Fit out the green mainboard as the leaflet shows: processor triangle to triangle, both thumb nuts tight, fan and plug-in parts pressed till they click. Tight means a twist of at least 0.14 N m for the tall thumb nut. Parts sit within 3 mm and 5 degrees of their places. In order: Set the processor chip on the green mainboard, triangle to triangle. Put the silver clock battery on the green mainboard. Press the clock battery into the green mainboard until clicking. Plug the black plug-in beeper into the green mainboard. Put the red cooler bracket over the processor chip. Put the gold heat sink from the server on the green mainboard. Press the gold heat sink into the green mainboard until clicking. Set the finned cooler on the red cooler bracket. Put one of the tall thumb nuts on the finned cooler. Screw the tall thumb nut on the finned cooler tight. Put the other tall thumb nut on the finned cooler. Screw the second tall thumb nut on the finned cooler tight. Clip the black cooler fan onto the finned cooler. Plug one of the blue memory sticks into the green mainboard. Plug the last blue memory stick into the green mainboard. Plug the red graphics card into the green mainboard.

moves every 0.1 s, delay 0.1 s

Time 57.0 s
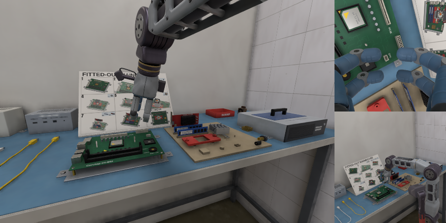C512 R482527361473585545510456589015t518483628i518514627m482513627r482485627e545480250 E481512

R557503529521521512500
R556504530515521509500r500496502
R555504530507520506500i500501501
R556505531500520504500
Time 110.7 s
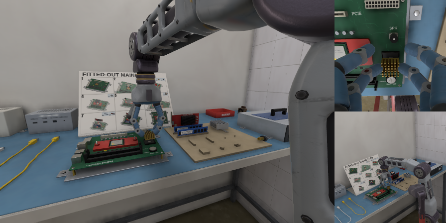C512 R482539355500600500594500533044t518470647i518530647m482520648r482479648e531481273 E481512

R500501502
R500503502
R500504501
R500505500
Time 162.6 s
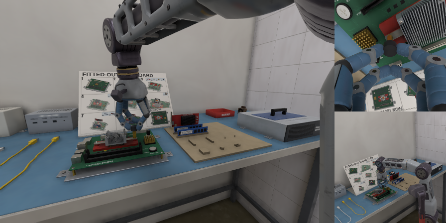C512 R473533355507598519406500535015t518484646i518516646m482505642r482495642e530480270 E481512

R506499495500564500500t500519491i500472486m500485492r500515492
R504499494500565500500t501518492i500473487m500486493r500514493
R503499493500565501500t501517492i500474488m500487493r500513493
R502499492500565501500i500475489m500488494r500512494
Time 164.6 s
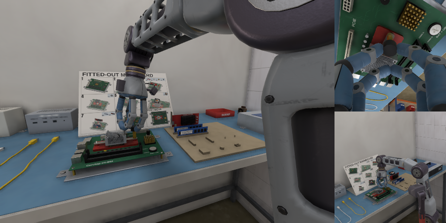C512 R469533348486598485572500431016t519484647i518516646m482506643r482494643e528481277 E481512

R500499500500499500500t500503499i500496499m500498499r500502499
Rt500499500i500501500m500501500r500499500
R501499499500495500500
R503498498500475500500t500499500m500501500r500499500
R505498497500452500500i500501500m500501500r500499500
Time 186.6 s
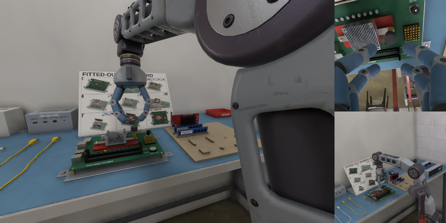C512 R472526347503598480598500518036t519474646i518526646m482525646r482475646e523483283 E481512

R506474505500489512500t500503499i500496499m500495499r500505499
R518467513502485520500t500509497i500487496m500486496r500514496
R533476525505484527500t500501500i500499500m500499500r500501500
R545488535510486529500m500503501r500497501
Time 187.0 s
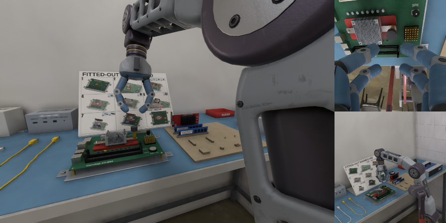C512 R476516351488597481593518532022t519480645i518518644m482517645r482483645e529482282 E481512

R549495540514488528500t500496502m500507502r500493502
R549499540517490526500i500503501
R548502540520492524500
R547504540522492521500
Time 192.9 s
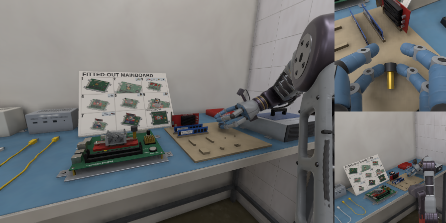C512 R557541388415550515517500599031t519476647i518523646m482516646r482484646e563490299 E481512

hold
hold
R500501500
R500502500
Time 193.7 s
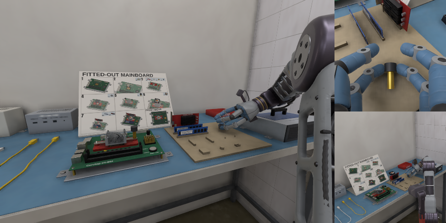C512 R557543389415551514517500599031t519476647i518523646m482516646r482484646e563490299 E481512

R500506500
R500506500
R500500500
hold
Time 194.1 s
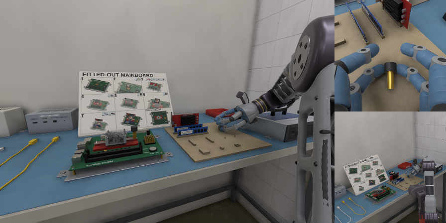C512 R557545389415551514517500599031t519476647i518523646m482516646r482484646e563490300 E481512

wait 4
Rm500486495r500514495
Rm500511500r500489500
Rm500510499r500490499
Rm500509498r500491498
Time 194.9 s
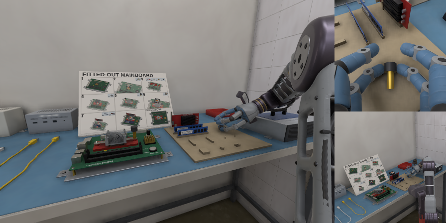C512 R557544389415551514517500599031t519476647i518523646m482521645r482479645e563490300 E481512

Rm500507500r500493500
Rm500502501r500498501
Rm500499502r500501502
hold
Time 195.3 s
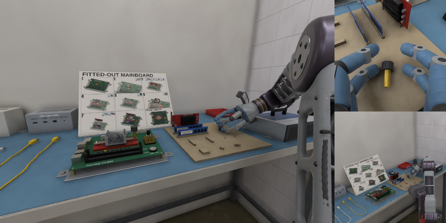C512 R557544389415551514517500599031t519476647i518523646m482527646r482473646e563490300 E481512

hold
hold
hold
hold
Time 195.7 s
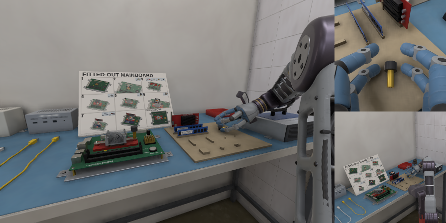C512 R557544389415551514517500599031t519476647i518523646m482525646r482475646e563490300 E481512

hold
hold
R497496502497500486500t500499500i500501500
R493492503495500472500i500502500
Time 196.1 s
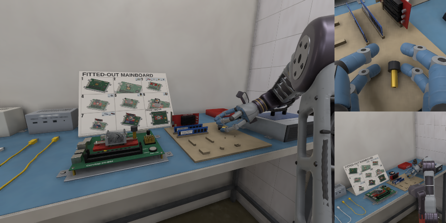C512 R557544389418555514517501599031t519476647i518523646m482525646r482475646e562490299 E481512

R491488504494500463500
R493491504493501462500t500499500
R493493504493501462500
R493495503493501463500
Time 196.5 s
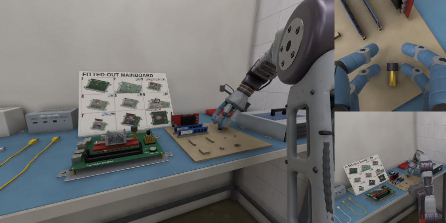C512 R555542390456589507518501598034t519475647i518525646m482525646r482475646e552486296 E481512

R493497503494500463500
R494498503494500465500
R495499502497500476500
hold
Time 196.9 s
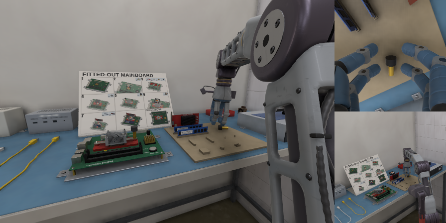C512 R553541391499600500518500598034t519475647i518525646m482525646r482475646e544486296 E481512

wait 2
R500500500
R500501500
R499508500499501500500
R499515501
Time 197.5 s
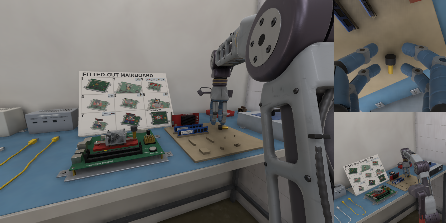C512 R553541391500600500518500598034t519475647i518525646m482525646r482475646e543486296 E481512

R499517501
R499513500
R499507500
hold
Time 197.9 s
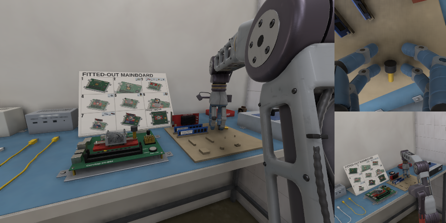C512 R553547391500600499519501598034t519475647i518525646m482525646r482475646e543486296 E481512

hold
Rm500491500r500508500
Rm500484497r500516497
Rm500484496r500516496
Rm500484495r500516495
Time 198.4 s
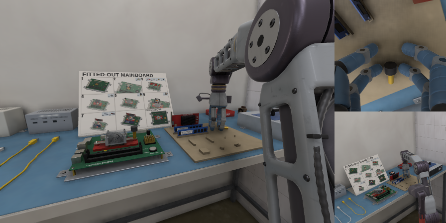C512 R553547391500600499519500598034t519475647i518525646m482517646r482483646e543486297 E481512

Rm500482493r500518493
Rm500482492
hold
hold
hold
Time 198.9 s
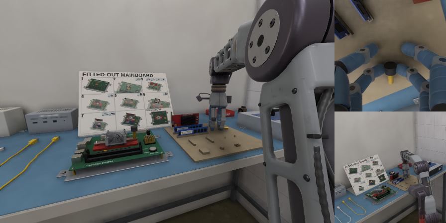C512 R553547391500600499519500598034t519475647i518525646m482516646r482484646e543486297 E481512

R500486499
R497472498501497499500
R485466492506485497500
R471471486510473494500
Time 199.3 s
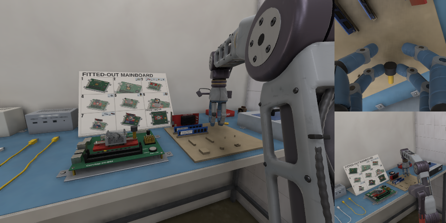C512 R551539390502600502511497599034t519475647i518525646m482516646r482484646e542485294 E481512

R464478481512465492500
R463487481512463490500
R464492482512463489500
R465493482512464489500
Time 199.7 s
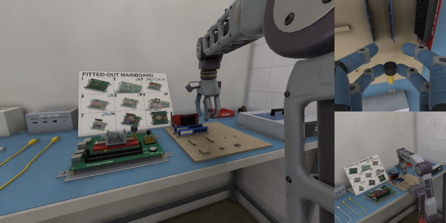C512 R536532383509597522462483591034t519475647i518525646m482516646r482484646e538480275 E481512

R466494483511464488500
R466494483511464487500
R467495483510465486500
R468495483510465485500
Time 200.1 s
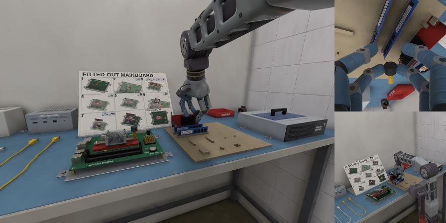C512 R523530377510590542420482558034t519475647i518525646m482516646r482484646e540479258 E481512

R469495484510465484500
R469495485510466483500
R470496485510467482500
R471496485511467481500
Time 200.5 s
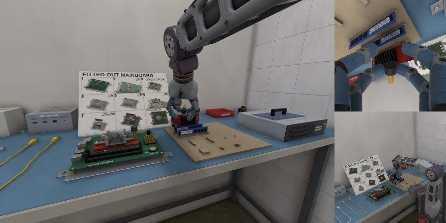C512 R510528371506581558401499512034t519475647i518525646m482516646r482484646e545480247 E481512

R472496486511467480500
R472496486511468479500
R473496487511469478500
R474496486511470477500
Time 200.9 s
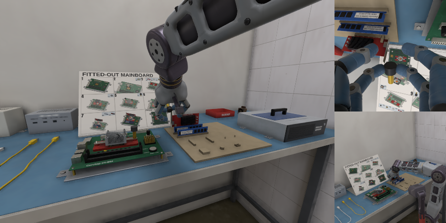C512 R499526365499570572409529471034t519475647i518525646m482516646r482484646e551482241 E481512

R475497487511471476500
R475497487512472476500
R475497488513473475500
R476496488514473474500
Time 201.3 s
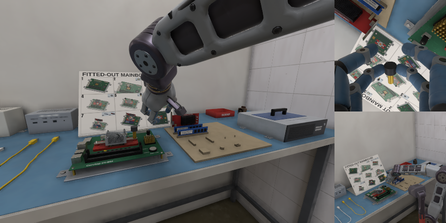C512 R489524360491558581441562448034t519475647i518525646m482516646r482484646e558483239 E481512

R476496489514474473500
R477497489514476473500
R477497489515477472500
R478497489516478472500
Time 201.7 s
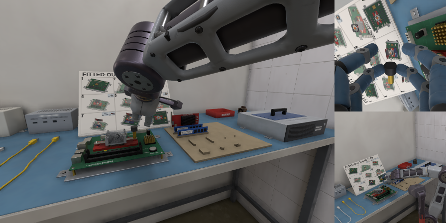C512 R479523356482546587489587451034t519475647i518525646m482516646r482484646e562484240 E481512

R478497490516479471500
R479497490517480471500
R479497490518481470500
R479497490519481470500
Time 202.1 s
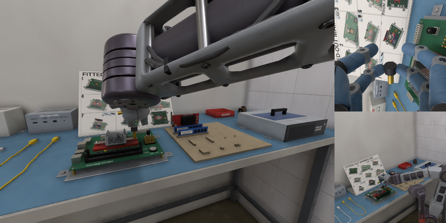C512 R470521352473534590536590477034t519475647i518525646m482516646r482484646e564484242 E481512

R478497490519483470500
R478497489520484470500
R478498489521485470500
R478498490522486470500
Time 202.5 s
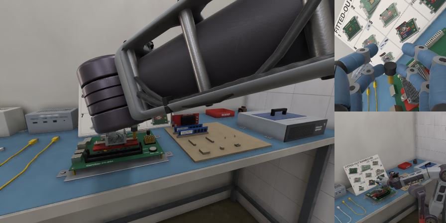C512 R461520347464522591572568512034t519475647i518525646m482516646r482484646e564483245 E481512

R477499490523488471500
R476500489524489471500
R475502488525490471500
R476506489525491473500
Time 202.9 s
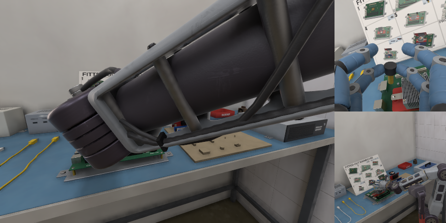C512 R451519343456508589588525541034t519475647i518525646m482516646r482484646e561482249 E481512

R482518492519494481500
R489526495511497490500
R496520498505499496500
hold
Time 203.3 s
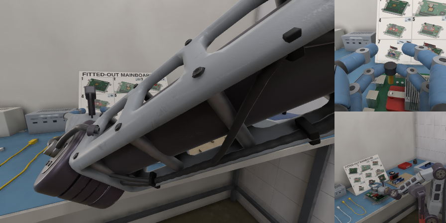C512 R446527340451500587587500549034t519475647i518525646m482516646r482484646e553480253 E481512

hold
hold
R500501500
R501501499
R501503498
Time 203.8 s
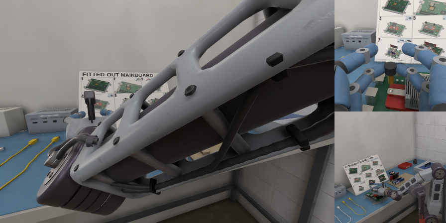C512 R446527340451500587587500549034t519475647i518525646m482516646r482484646e553480253 E481512

R501504499
R500505500
R500505500
R500505500
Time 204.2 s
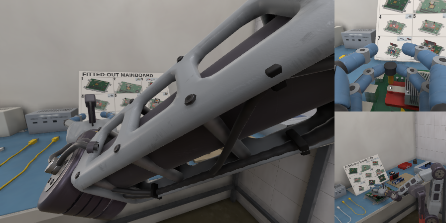C512 R447529340451500587587500549034t519475647i518525646m482516646r482484646e553480254 E481512

R500506500
R500506500
R500506500
R500505500
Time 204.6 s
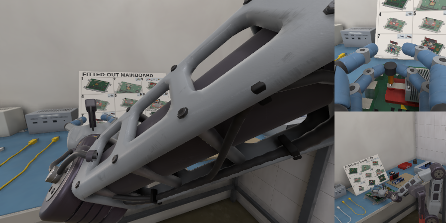C512 R447531340451500587587500549034t519475647i518525646m482516646r482484646e551480254 E481512

R500505500
R500500500
hold
hold
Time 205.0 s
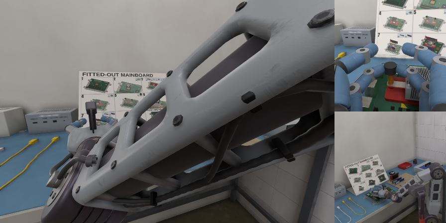C512 R446532340451500587587500549034t519475647i518525646m482516646r482484646e551480255 E481512

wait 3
R500492499
R500486499
R501486499
hold
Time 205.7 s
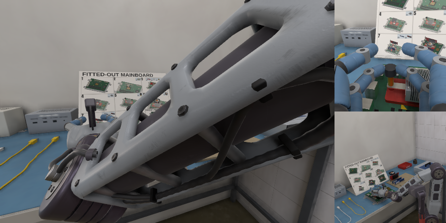C512 R446528340451500587587500549034t519475647i518525646m482513644r482487645e553480254 E481512

R500500500
hold
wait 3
R500492501490500504500t500501500i500499500m500518505r500482504
R500484501480500509500
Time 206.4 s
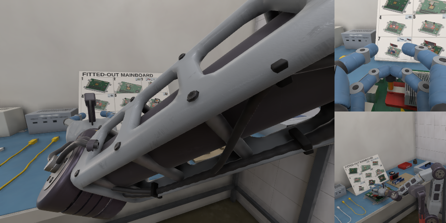C512 R447528340451500587587500549034t519475647i518525646m482506641r482494642e554481253 E481512

R499483500472501515500
R498491499468502518500
R498496500467505521500
R499497500468508523500
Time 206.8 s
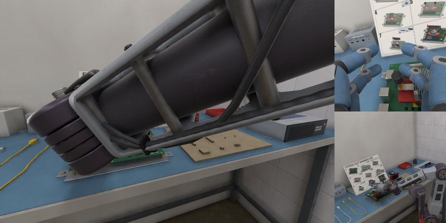C512 R446523340451524584584536539032t519476647i518524646m482523646r482477646e561482250 E481512

R499499500469510524500
R499498500469512523500
R498499500469514522500
R498499501468515521500
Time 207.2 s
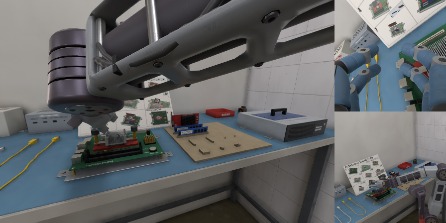C512 R445523340452543576570571504032t519476647i518524646m482523646r482476646e559482249 E481512

R498500501468516519500
R498499501467517515500
R498499500465517510500
R497499501464516506500
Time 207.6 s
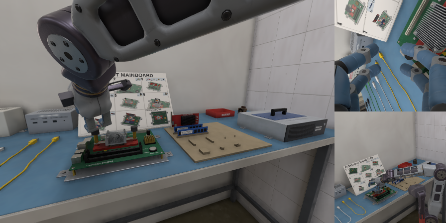C512 R445523340455564563547577456032t519476647i518524646m482523646r482476646e553481251 E481512

R496499501463513499500
R495499502462508493500
R494499502462500488500
R494502503464495485500
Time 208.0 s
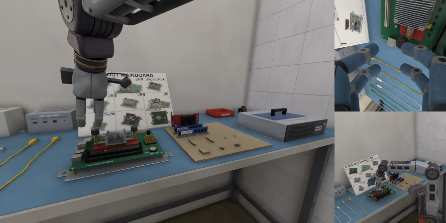C512 R444523339466589530538542418032t519476647i518524646m482523646r482476646e535479263 E481512

R495510503470492486500
R497517502477492490500
R499514501487495494500
hold
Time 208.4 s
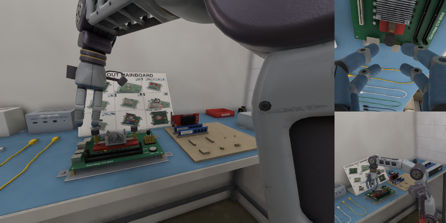C512 R442527339481598491551502414032t519476647i518524646m482523646r482476646e520483279 E481512

R500501500
hold
hold
hold
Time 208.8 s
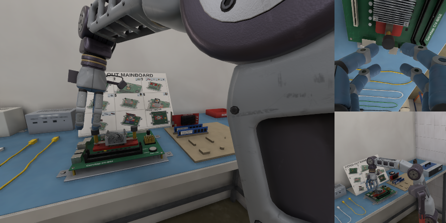C512 R442528339482598489551500414032t519476647i518524646m482523646r482476646e520483279 E481512

R499507500
R498513501500499500500
R498514501
R499510501
R500506501
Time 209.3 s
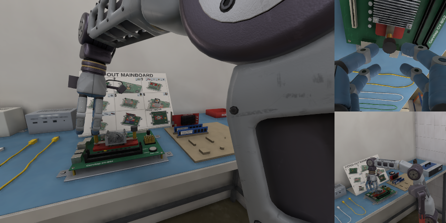C512 R442532339482598489552500415032t519476647i518524646m482523646r482476646e520483279 E481512

hold
R500500500
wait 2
R499500500500501500500t500504500i500497500m500497500r500503500
Rt500505500i500493500m500496500r500506500
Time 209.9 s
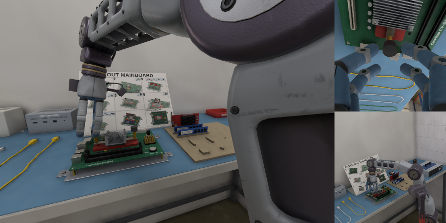C512 R442533339482598489552500415032t519476647i518524646m482523646r482476646e520483279 E481512

R500500500500502500500t500505500i500490500m500496500r500509500
Rt500505500i500495500m500495500r500504500
Rt500505500i500495500m500496500r500504500
R499500501500505500500t500502500i500501500m500496500r500503500
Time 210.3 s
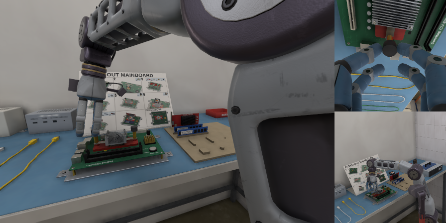C512 R442533339482598490550500413019t519482647i518517647m482518646r482483646e520483279 E481512

R499500503500525500500t500506498i500491497m500493498r500508498
R499501505500547501500t500518492i500473487m500477489r500523489
R500501506500560501500t500527486i500461477m500466479r500534479
R501500507500562501500t500523489i500468483m500477487r500522487
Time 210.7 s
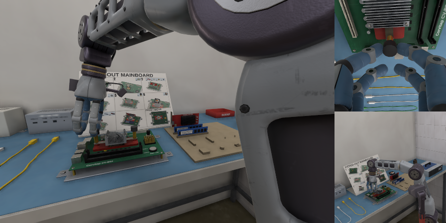C512 R441533341479598498510500401015t519484647i518515646m482506642r482495642e523482276 E481512

R502500507500562500500t500520490i500472486m500485492r500515492
R503500506500561500500t500518492i500475488m500488494r500512494
R505500505500561500500t500517493i500476489m500489495r500511495
R506499504500561500500t500516493i500477489
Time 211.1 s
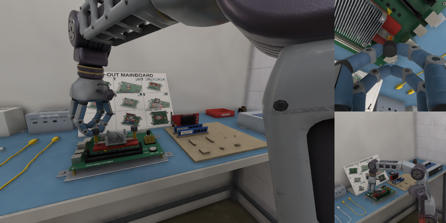C512 R442533344485598514432500427015t518484646i518515646m482506642r482495642e523481273 E481512

R506499503500562500500m500490495r500510495
R507500501500562500500t500515493i500478490
R507500500501562500500m500491495r500509495
R507499498501563500500m500491496r500509496
